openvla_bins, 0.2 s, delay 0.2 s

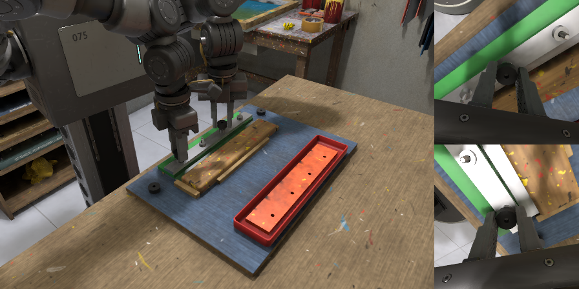R -82 15 730, 2 81 59, 52 49 -70, 24. L 12 -55 823, 1 81 59, 100 -3 2, 24. Camera 507, -2 -81 -59

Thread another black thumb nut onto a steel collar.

128 128 128 130 200 181 0 128 128 128 130 200 180 0
